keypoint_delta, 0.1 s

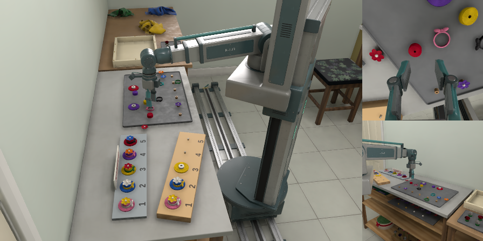R -150 857 1317, 0 100 -1, 31 1 95, 42. Base. Camera 944, 0 59 80, 100 0 0

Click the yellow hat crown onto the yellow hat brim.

R479515556498500502500499501 B500500500
